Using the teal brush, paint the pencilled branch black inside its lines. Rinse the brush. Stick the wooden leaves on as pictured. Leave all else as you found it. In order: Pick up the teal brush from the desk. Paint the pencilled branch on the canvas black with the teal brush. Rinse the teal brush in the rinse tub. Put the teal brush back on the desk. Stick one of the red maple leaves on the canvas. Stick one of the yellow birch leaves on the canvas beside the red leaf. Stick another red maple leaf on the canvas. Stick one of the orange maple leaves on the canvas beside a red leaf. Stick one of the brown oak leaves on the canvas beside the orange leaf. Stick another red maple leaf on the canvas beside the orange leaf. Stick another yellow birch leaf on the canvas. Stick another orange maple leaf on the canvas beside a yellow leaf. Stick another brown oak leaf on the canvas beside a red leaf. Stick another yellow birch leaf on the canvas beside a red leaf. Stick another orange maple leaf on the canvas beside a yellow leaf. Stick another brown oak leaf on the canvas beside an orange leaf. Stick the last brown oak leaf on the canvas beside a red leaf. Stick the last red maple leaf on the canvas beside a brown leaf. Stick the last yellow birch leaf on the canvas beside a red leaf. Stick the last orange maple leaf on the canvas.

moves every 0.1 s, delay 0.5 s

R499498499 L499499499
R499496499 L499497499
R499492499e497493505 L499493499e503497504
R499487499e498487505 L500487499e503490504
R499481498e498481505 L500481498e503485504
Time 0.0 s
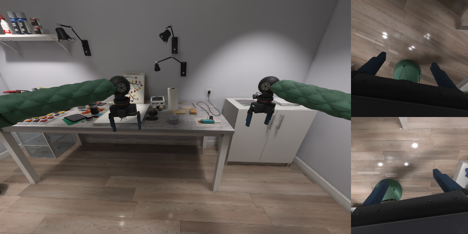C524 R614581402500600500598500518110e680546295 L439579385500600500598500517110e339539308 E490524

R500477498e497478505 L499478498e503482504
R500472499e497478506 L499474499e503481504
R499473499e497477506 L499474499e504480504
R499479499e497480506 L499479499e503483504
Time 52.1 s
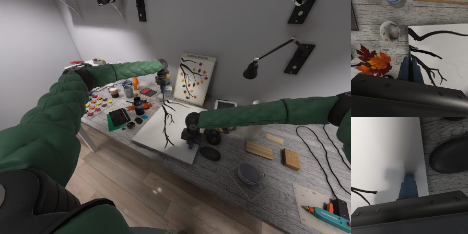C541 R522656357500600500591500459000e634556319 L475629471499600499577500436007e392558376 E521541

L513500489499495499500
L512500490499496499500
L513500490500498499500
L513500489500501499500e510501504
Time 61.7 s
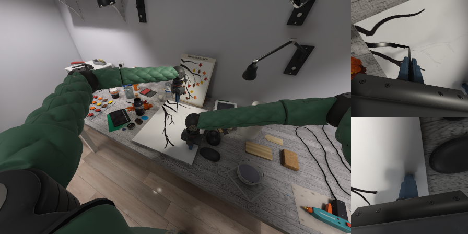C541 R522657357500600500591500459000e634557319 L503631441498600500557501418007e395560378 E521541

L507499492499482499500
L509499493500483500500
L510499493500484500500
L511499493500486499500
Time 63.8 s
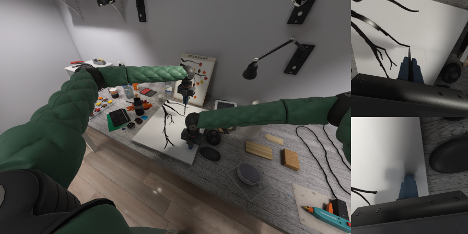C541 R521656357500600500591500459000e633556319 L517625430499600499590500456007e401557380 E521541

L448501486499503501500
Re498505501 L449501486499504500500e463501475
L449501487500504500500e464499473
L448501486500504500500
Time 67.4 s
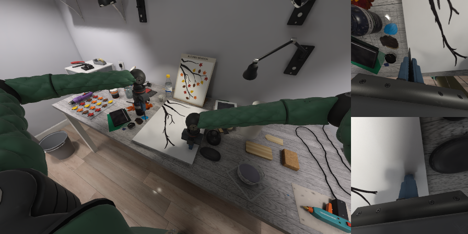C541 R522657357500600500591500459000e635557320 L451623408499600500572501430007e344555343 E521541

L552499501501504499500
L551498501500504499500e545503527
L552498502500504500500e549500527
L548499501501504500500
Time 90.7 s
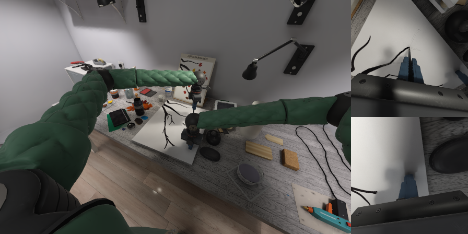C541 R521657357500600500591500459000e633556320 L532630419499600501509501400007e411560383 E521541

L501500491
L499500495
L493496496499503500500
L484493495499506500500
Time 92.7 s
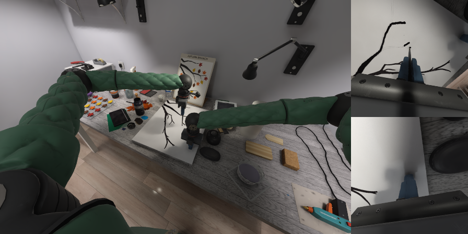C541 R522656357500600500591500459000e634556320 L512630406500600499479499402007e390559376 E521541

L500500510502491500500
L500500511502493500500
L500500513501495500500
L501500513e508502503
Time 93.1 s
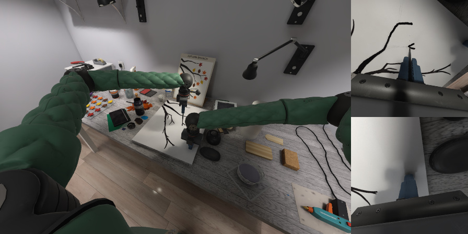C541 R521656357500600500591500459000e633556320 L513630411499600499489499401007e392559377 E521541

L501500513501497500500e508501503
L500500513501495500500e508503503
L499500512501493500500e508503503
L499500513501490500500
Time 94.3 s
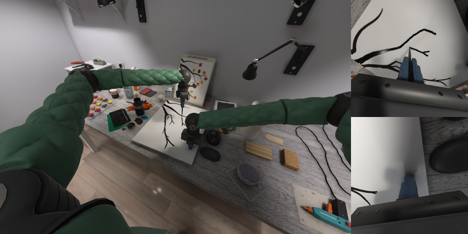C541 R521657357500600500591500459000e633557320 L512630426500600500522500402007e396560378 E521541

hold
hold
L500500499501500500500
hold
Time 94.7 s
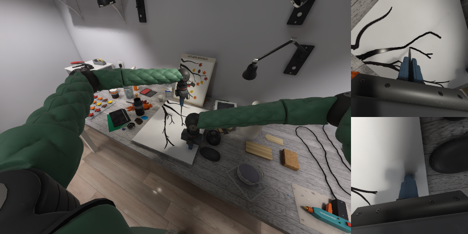C541 R521657357500600500591500459000e633557320 L510630430500600499529499404007e396560378 E521541

L500499499
L500490499
L496480498
Re499505501 L482478493500498500500e487492495
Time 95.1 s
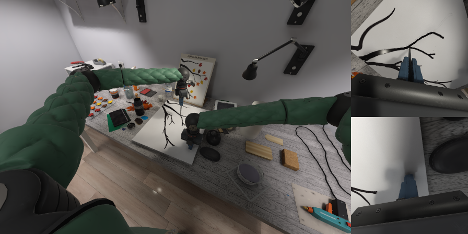C541 R521657357500600500591500459000e633557320 L510630432499600500528500404007e396560378 E521541

L465484488500496500500e471492488
L454491485500495500500
L452498484499495500500
L453501485499495500500
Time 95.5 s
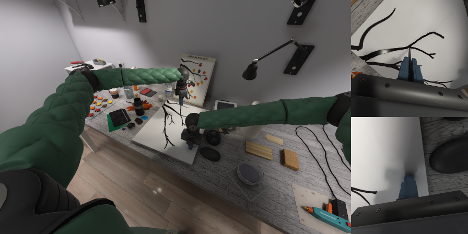C541 R521657357500600500591500459000e633556319 L510629432499600500528500404007e396560378 E521541

L452501485500495500500
L452501484500495500500
L452501484500494500500e466501475
L451501485500494501500e467497474
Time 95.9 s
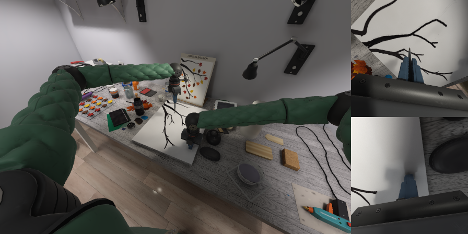C541 R521656357500600500591500459000e633556320 L496622428500600501532501405007e382555372 E521541

L452500485500495501500
L453501485499495500500
L453501485499495500500
L453501485500495500500
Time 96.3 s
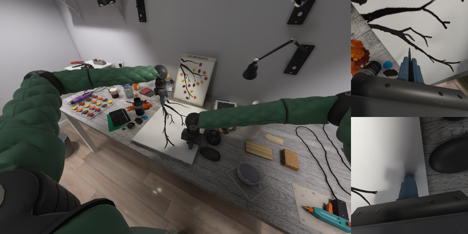C541 R522656357500600500591500459000e634556320 L475623422500600500539500408007e364557361 E521541

L452501484500495500500
L452500484500495500500
L456500486500495500500
L464500488500496500500
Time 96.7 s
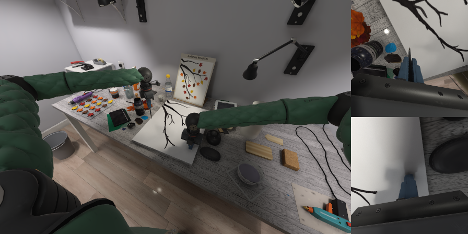C541 R522656357500600500591500459000e634556320 L453624416500600500547500412007e348556347 E521541

L475500492
L488499496500499501500
L498498498
hold
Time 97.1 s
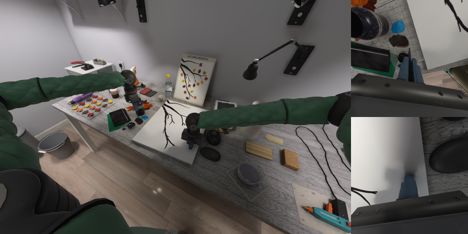C541 R522656357500600500591500459000e634556320 L432625410500600500554500416007e334556331 E521541

hold
L500505499
L500512499
L500515499
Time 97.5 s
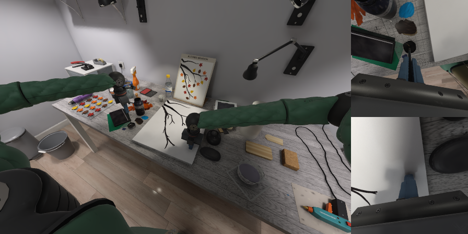C541 R522657357500600500591500459000e635556320 L421626407500600500557500418007e328556322 E521541

L500514499
L501507499
L501499499
L501487499
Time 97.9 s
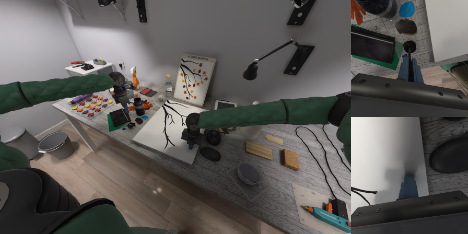C541 R522657357500600500591500459000e635556320 L421627407500600500557500418007e328556322 E521541

L503476499500499500500
L518475500500498500500e509496516
L536480501500498500500e518496529
L548488503500497500500
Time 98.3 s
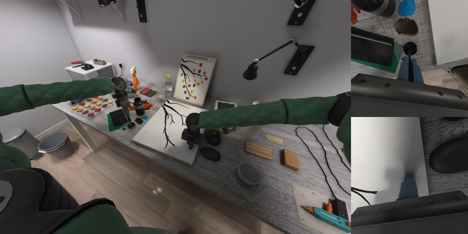C541 R522657357500600500591500459000e635556320 L420633407500600500557500418007e329557322 E521541

L552496503500496500500
L553499503500496500500
L553499503500496500500
L553498503500496500500e537501540
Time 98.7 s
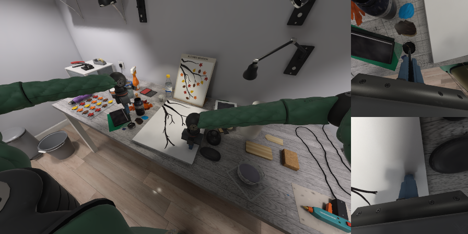C541 R522657357500600500591500459000e635556320 L424626407500600500558500419007e330556324 E521541

Re497508502 L553498503500496500500e537500537
L554498503501496499500e539501536
L552499503500497500500e540504534
L554498503500497500500e545503535
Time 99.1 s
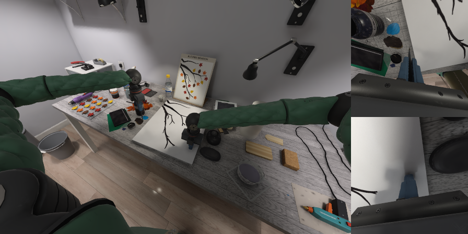C541 R522657357499600500591500459000e634556320 L443623408500600500562500422007e341556339 E521541

L553499503500496500500e545504532
L553498503501496500500e546503530
L553498503501496499500e548504528
L553499503500496499500e549505526
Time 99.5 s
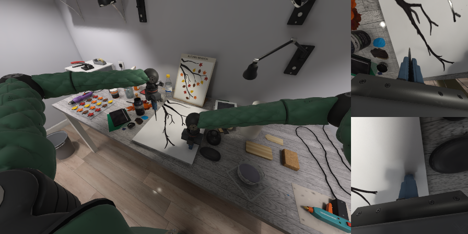C541 R522657357500600500591500459000e634557319 L468623410500600500567500426007e356556355 E521541

L553498503500496500500e550505524
L553499503501496500500e551505522
L553499503501496500500e553505520
L553498503500496500500e554504518
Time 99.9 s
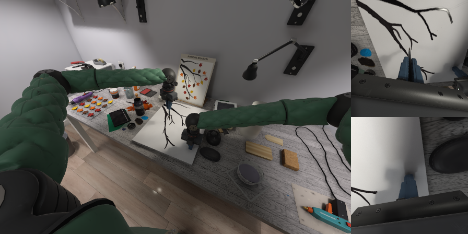C541 R522657357500600500591500459000e634557319 L492623412499600500571500430007e374557368 E521541

L553497503500497499500e553504515
L553498503501497499500e553504513
L550499503501496500500
L537505501
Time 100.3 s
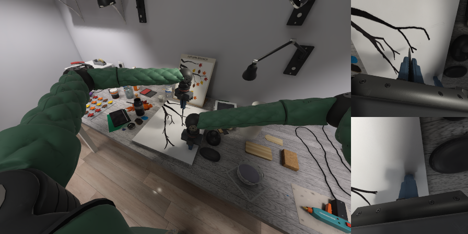C541 R521657357500600500591500459000e634557319 L515624414499600500576500435007e395558378 E521541

L522508500500498500500
L509506500
hold
L500498499
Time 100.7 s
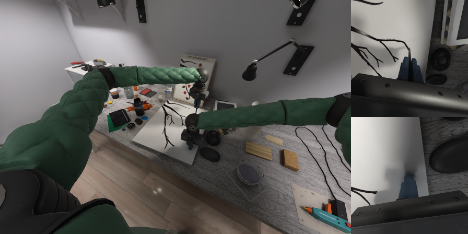C541 R521657357500600500591500459000e633557319 L538624415500600499579500439007e416558384 E521541

hold
L500500499
L500504498
L500508498
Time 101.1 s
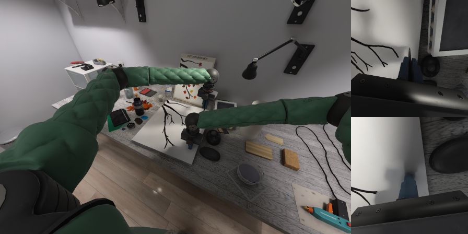C541 R521656357499600500591500459000e633556319 L549626416499600499581500442007e427559386 E521541

L500508498
L500506498
hold
L500500499
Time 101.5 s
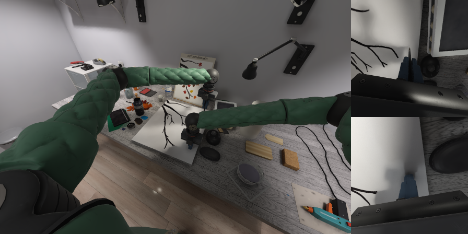C541 R521656357500600500591500459000e633556320 L549626416499600499581500441007e427559386 E521541

L499500501500498500500
L497500503501494500500
L495500503501489500500e501501500
L494500503501486501500
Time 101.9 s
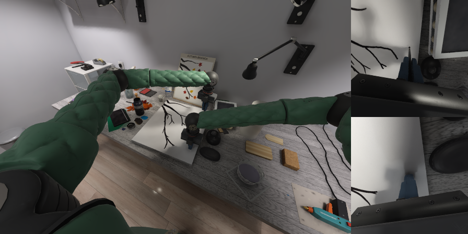C541 R521656357500600500591500459000e633557319 L549630416499600500581500441007e427561386 E521541

L493500502501483501500
L492500502500482500500
L490500502500483501500
L488500501500486501500
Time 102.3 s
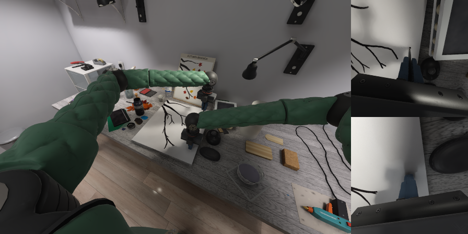C541 R521656357500600500591500459000e633557320 L548630417500600499584500447007e426562386 E521541

L487500501500490501500
L487500501500494501500
L487500501
L486500501e495499499
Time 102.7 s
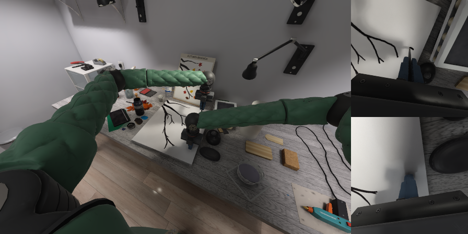C541 R521656357500600500591500459000e633557320 L546630418501600500594499466007e424562385 E521541

L486500501500506501500
L487499501500512502500
L490500501500515501500
L493500500501517501500
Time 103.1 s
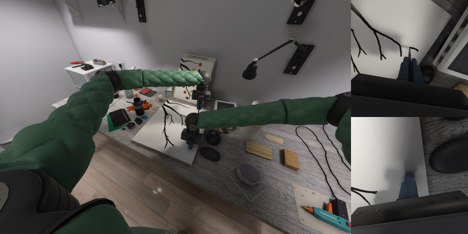C541 R521656357500600500591500459000e633557320 L540630419501600500598499482007e419562385 E521541

L494500501501518501500
L494500502500518501500
L495500503500517501500
L495500504500517501500e504499501
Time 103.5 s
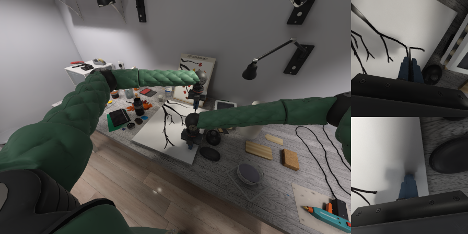C541 R521657357500600500591500459000e633557320 L534630420500600500596500471007e414561384 E521541

L494500505501512501500
L493499506501505501500
L492500506501499501500
L492500506501495501500
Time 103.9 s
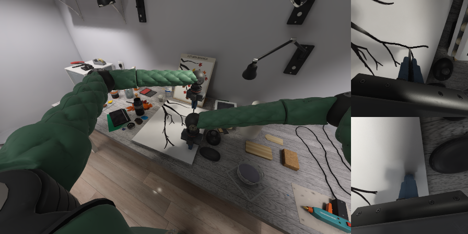C541 R521657357500600500591500459000e633557320 L532630421500600500584499446007e412561383 E521541

L491500506500491501500
L490500506500489501500
L489500506501490501500
L490500505501492501500
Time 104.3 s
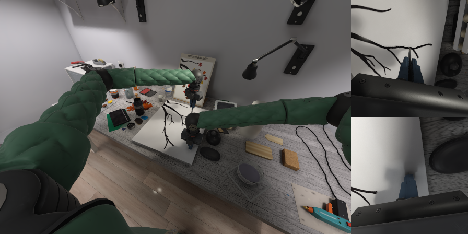C541 R521656357500600500591500459000e633557320 L529630424500600500576500435007e410560383 E521541

L490500505501493501500
L490500504
L490500504501498501500
L491500504500498501500
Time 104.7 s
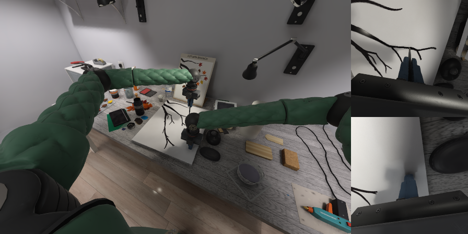C541 R521656357500600500591500459000e633557320 L525630427500600499584500446007e408560382 E521541

L490500505500498501500
L489500505
L488500505501499501500e500501500
L488500505e500500500
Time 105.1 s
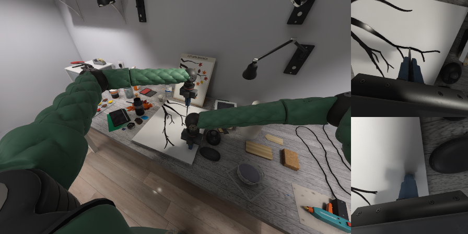C541 R521656357500600500591500459000e633557320 L521630429500600500588500452007e405561381 E521541

L489500504e500500500
L491500503e501504500
L494500502e504505501
Le506503502
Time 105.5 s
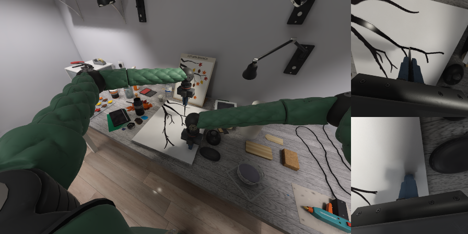C541 R521657357500600500591500459000e633557320 L516630431500600499589499454007e402561380 E521541

hold
hold
L498489499
L494479498
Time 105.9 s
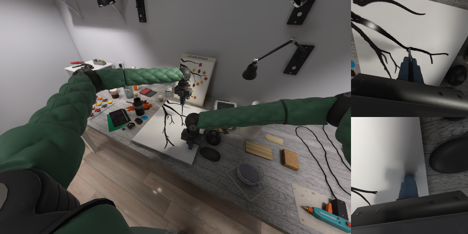C541 R521657357500600500591500459000e633557320 L512630434500600500589500454007e399561379 E521541

L480477493
L464483487
L455492485e464499484
L452498484e461499481
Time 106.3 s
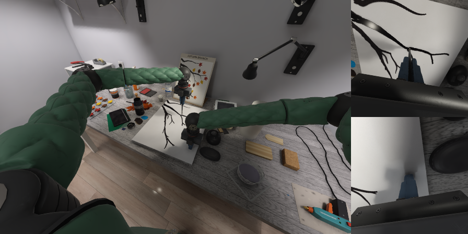C541 R521656357500600500591500459000e633557319 L512629434500600500589500454007e398560379 E521541

L451501484e463501480
L451502484e463503478
L450500484
L452501483
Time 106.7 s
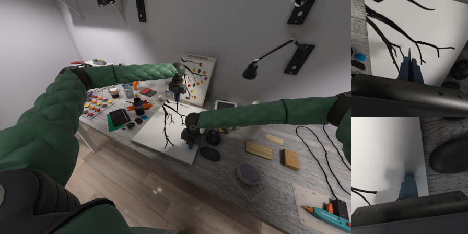C541 R521656357500600500591500459000e633557319 L500622430499600501589501455007e389557376 E521541

L451501483
L451501484
L451501484
L451501484
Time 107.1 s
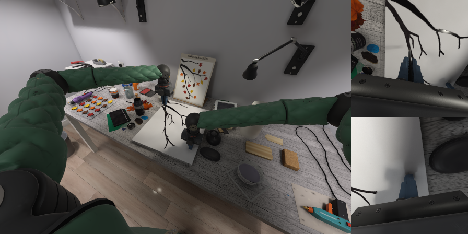C541 R522657357500600500591500459000e634557319 L479623424500600500589501455007e370556365 E521541

L451501484e470498468
L451501484e472498467
L453500484e474500467
L455500485e477499469
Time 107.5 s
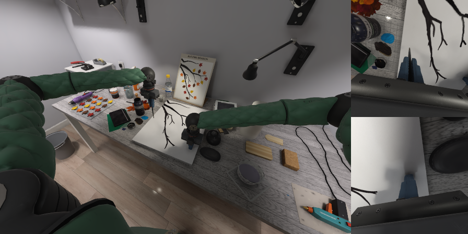C541 R522657357500600500591500459000e634557319 L457624417499600500589501455007e353557352 E521541

L463500488500500500500
L475499491
L488499495
L497499498
